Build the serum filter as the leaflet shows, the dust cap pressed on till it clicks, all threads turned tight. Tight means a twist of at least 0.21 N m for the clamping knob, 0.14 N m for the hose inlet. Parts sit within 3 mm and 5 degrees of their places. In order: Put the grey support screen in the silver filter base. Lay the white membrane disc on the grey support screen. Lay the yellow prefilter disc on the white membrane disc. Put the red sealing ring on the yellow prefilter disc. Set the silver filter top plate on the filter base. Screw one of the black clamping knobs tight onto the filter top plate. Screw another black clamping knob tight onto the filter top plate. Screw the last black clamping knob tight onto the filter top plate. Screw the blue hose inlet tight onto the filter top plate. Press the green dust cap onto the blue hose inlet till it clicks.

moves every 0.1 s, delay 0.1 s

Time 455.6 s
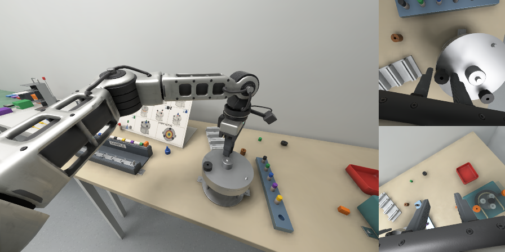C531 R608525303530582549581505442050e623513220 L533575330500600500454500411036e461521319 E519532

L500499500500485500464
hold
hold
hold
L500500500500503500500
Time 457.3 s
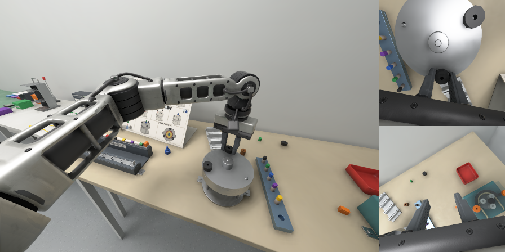C531 R608525303530582549581505442050e623513220 L533575330500600500426500568027e462525320 E519532

L500500500500560499500
L500500500500560499500
L500500500500559499500
L500500500500559500500
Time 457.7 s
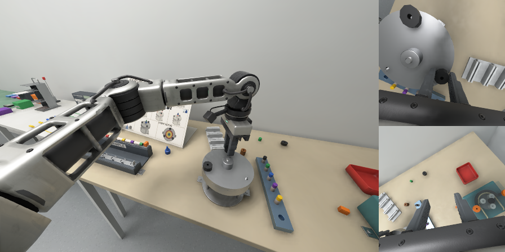C531 R608525303530582549581505442050e623513220 L533575330500600500504500600027e462526320 E519532

L500500500500560500500
L500500500500560500500
L500500500500560499500
L500500500500560499500
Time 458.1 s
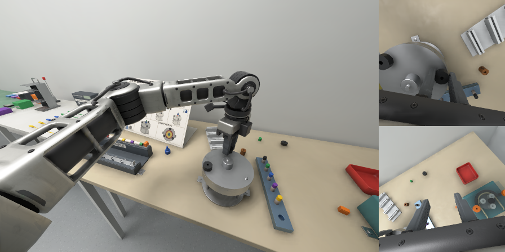C531 R608525303530582549581505442050e623513220 L533575330500600500579500562027e462528320 E519532

L500500500500559500500
L500500500500559499500
L500500500500560499500
L500500500500560499500
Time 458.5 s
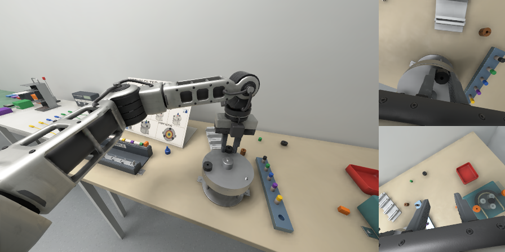C531 R608525303530582549581505442050e623513220 L533575330500600500598500480027e462529320 E519532

L500500500500560499500
L500500500500557499500
L500500500500538500500
L500500500500516500500
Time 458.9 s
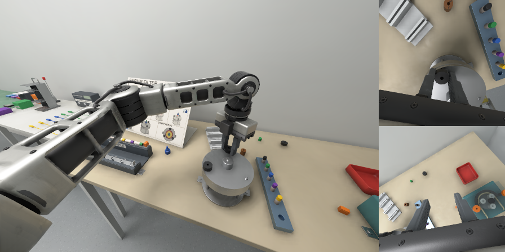C531 R608525303530582549581505442050e623513220 L533575330500600500549500413027e462529320 E519532

hold
hold
L500500500500501500510
hold
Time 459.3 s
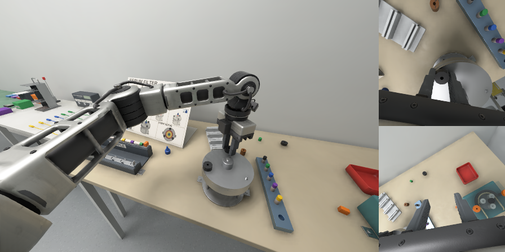C531 R608525303530582549581505442050e623513220 L533575330500600500537500407027e462530320 E519532

hold
hold
L500500500500498500500
L500500500500479500500e499497500
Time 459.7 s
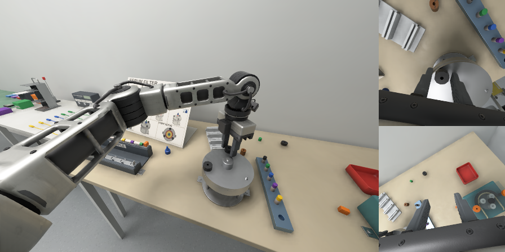C531 R608525303530582549581505442050e623513220 L533575330500600500537500407037e462530320 E519532

L500500500500457500500
L499500500500446500500
L499500500500444500500
L500500500500443500500
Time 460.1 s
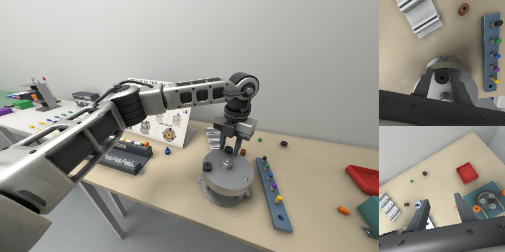C531 R608526303530582549581505442050e623513220 L533575330500600500584500446037e462529320 E519532

L500500500499443500500
L500500500499443500500
L500500500500443500500
L500500500500444501500
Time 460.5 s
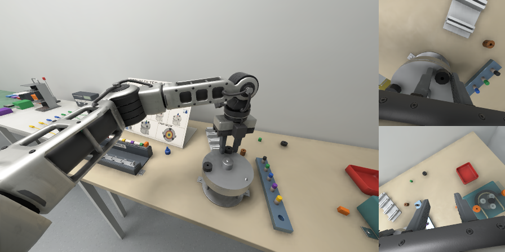C531 R608526303530582549581505442050e623513220 L533575330500600499596500526037e461529320 E519532

L500499500500444500500e499493499
L500500500500443500500
L500500500500443500500
L500500500500443500500
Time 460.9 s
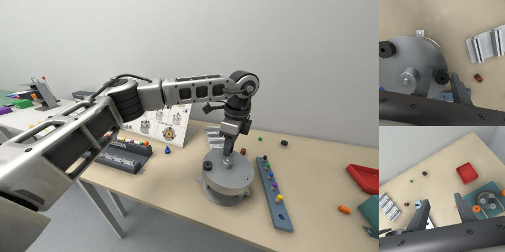C531 R608525303530582549581505442050e623513220 L533574330500600500545500589037e461526320 E519532

L500500500499444500500
L500500500499444501500
L500500500500443501500
L500500500500443501500
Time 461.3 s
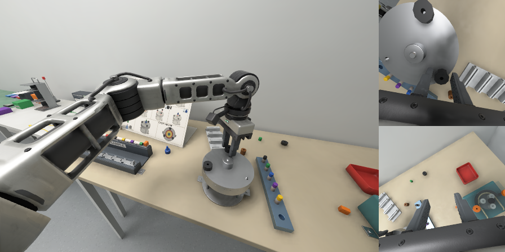C531 R608525303530582549581505442050e623513220 L533574330500600499464501593037e461525320 E519532

L500500500500446500500
L500500500500465500500
L500500500500486500463
hold
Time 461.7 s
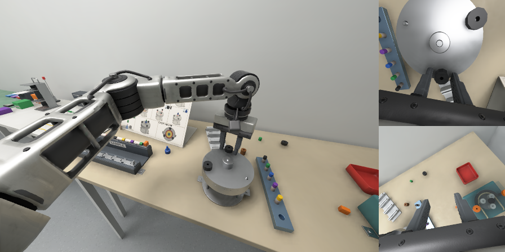C531 R608525303530582549581505442050e623513220 L533574330500600500416500554037e461524320 E519532

hold
hold
L500500500500503500500
L500500500500522500500
L500500500500545500500
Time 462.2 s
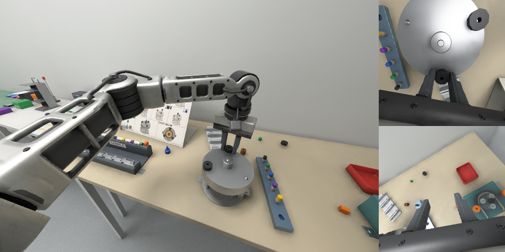C531 R608525303530582549581505442050e623513220 L533574330500600500416500555026e461524320 E519532

L500500500500557500500
L500500500500559499500
L500500500500560499500
L500500500500560499500
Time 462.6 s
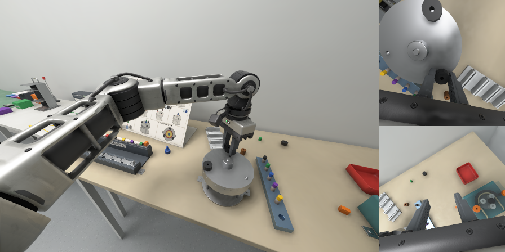C531 R608525303530582549581505442050e623513220 L533574330500600500474500596026e461525320 E519532

L500500500500560499500
L500500500500560500500
L500500500500561500500
L500500500500561500500
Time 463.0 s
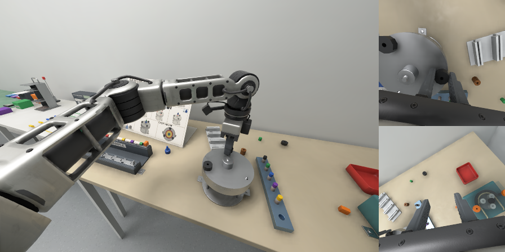C531 R608525303530582549581505442050e623513220 L533574330500600500556500583027e462527320 E519532

L500500500500560499500
L500500499500560499500
L500500499500560500500
L500500499500561500500
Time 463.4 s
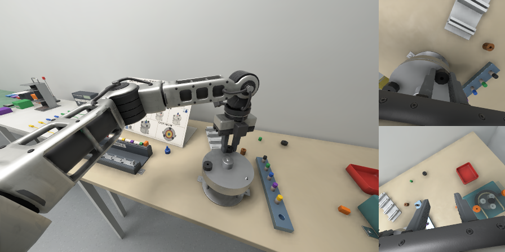C531 R608525303530582549581505442050e623513220 L533574330500600500599500511026e462528320 E519532

L500500499500561500500
L500500500500559500500
L500500500500539500500
L500500500500516500500
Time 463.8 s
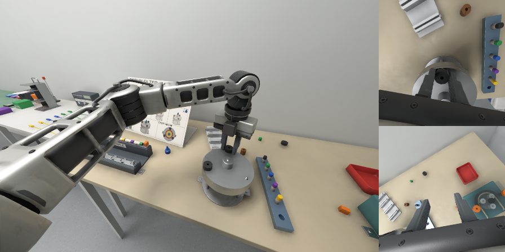C531 R608525303530582549581505442050e623513220 L533574330500600500573500432027e462529320 E519532

hold
hold
L500500500500501500514
L500499500500500500500
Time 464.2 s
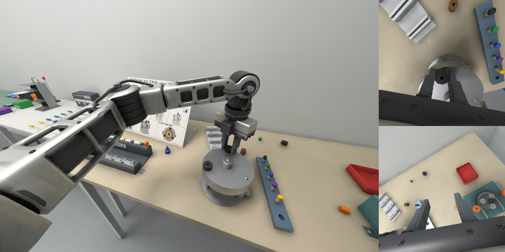C531 R608525303530582549581505442050e623513220 L533574330500600500564500423026e462529320 E519532

L500492500
L500482500
L500468500
L500459500
